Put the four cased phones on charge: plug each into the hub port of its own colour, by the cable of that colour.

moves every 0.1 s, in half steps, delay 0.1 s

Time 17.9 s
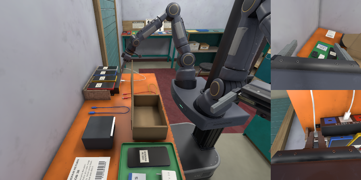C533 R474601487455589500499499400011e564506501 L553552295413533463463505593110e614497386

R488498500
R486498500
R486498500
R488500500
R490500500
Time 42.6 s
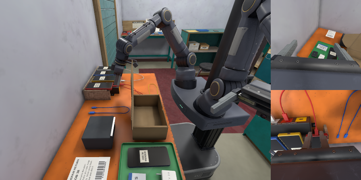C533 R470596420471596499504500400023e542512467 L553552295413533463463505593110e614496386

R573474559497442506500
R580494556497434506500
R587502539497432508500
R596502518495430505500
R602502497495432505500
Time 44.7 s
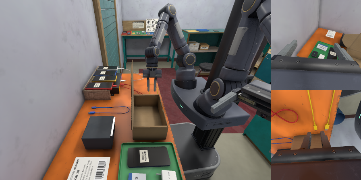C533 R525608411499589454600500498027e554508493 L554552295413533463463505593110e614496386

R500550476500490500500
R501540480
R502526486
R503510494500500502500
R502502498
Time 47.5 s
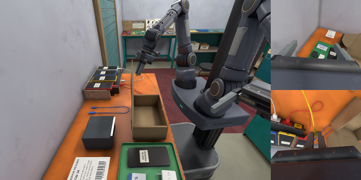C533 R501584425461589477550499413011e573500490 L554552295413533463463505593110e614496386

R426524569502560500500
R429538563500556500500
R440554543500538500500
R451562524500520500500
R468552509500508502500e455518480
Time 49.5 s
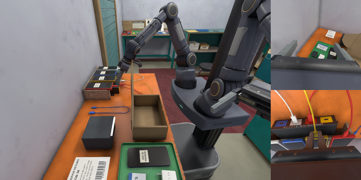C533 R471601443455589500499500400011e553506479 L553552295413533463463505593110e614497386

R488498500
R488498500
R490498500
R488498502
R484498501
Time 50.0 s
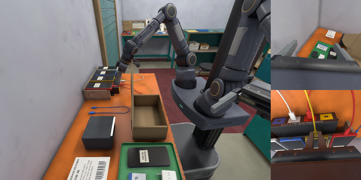C533 R469601443455589500499500400011e551507478 L554552295413533463463505593110e614497386

R480498501
R477498502
R477498502
hold
R484498501
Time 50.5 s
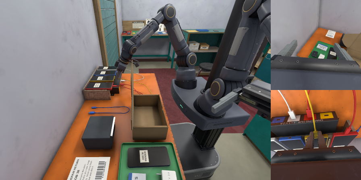C533 R467601443456590500499500400011e549508478 L554552295413533463463505593110e614497386

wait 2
R490498500
R496498501
R502498500
R506498501
hold
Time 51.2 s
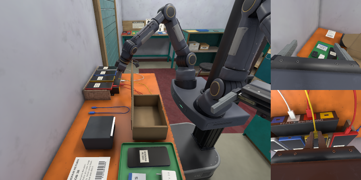C533 R467601443455589500499500400011e550507478 L553552295413533463463505593110e614497386

R506498501
hold
hold
hold
hold
hold
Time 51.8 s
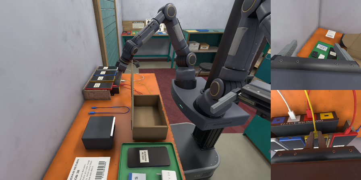C533 R468601443454589500499500400011e551507478 L553552295413533463463505593110e614497386

R502498500500500500510
hold
hold
hold
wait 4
R512478500500498500509
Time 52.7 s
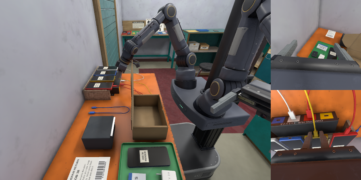C533 R468601443454589500499500400021e551507478 L553552295413533463463505593110e614497386

R525458496500492500500
R547452484500472500500
R568460469500452500500
R580476461500438500500
R578492456500432498500
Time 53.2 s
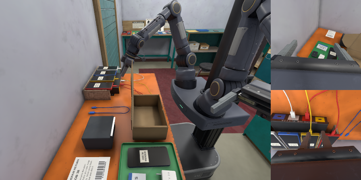C533 R480591438456589488525500403030e560503485 L553552295413533463463505593110e614497386

R578500456500430498500
R580502457500430500500
R584502457500430500500
R582502459500430498500
R584502459500428498500
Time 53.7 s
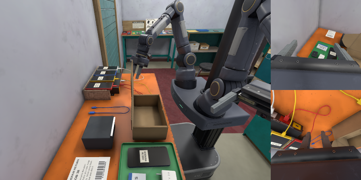C533 R501592426472589465578500438030e567503494 L553552295413533463463505593110e614497386

R584500459500428500500
R584500461500430500500
R584502461502430500500
R586506462502428500500
R581514465500432498500
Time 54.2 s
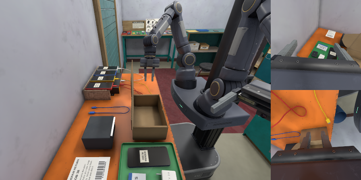C533 R523592415499590456600501499030e565504497 L553552295413533463463505593110e614497386

R557542473500452498500
R536568480500472500500
R516562489
R507542495498498500500
R502522500
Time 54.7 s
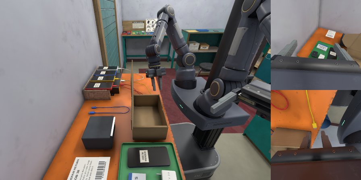C533 R534605409513590458595500530030e553509494 L553552295413533463463505593110e614497386

R500506500500500500500
hold
R502498500
R502502500
R501512494500498500500
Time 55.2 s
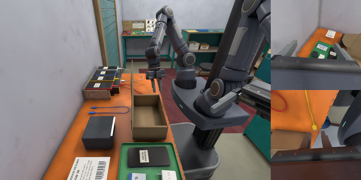C533 R534607409514590458595500530030e551510493 L553552295413533463463505593110e614497386

R502528488500494500500
R503542480500492500500
R504550476500492500500
R505542481500494502500
R506528489
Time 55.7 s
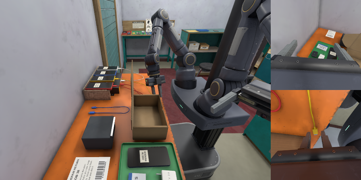C533 R535617404516590459593499536030e543514488 L553552295413533463463505593110e614497386

R505510497
hold
R502498500500500500500
R502498500500500500470
hold
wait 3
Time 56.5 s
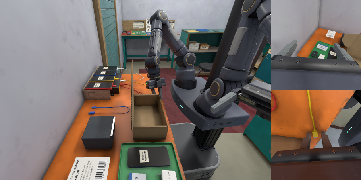C533 R535619403516590459593500536030e540516485 L553552295413533463463505593110e614497386

hold
hold
hold
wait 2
R499476504500502500500
R495452507500510500500
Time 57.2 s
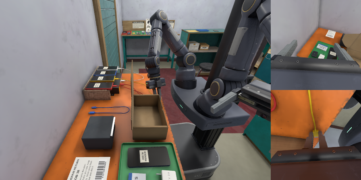C533 R535619403516590459593500536015e540516485 L553552295413533463463505593110e614497386

R486432514500532500500
R475424516500552500500
R470422519500564500500
R468428519500568500500
R466432521500570500500
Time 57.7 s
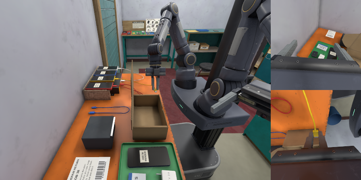C533 R529600407498590456600500495015e558505491 L553552295413533463463505593110e614497386

R464438522500570500500
R457450529500572500500
R449466536500570500500
R440482545500570500500
R437496548500570500500
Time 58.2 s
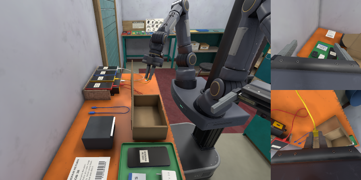C533 R517587415472590466576500436015e574500492 L554552295413533463463505593110e614497386

R435504550500572500500
R436512552500572500500
R439524549500570500500
R441538547500566500500
R439558534500552502500
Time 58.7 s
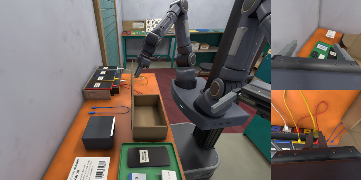C533 R500591429458590491521500402015e571500487 L554552295413533463463505593110e614497386

R439576522500532502500
R443584511500516500500e429526452
R453578504e434530460
R463560502e450526469
R478536500e469518481
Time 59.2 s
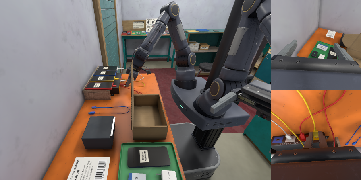C533 R484611433457590500499500400015e554505474 L553552295413533463463505593110e614497386

R492516499
R500504500
hold
hold
R496498501
R489500502
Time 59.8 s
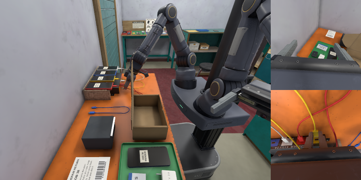C533 R482614433456590500499500400015e550507471 L553552295413533463463505593110e614497386

R486500502
R486498500
R488498500
R490498500
R491498503
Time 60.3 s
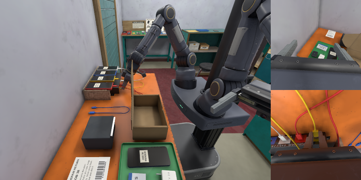C533 R478614433457590500499500400015e548509471 L553552295413533463463505593110e614497386

R488498502
R484498501
R480498501
R478498500499500504500
R475500502
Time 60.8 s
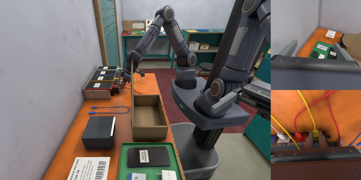C533 R476614433458591500499500400015e546510471 L554552295413533463463505593110e614497386

hold
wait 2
R488498502
R496498501
R502498502
R508498501
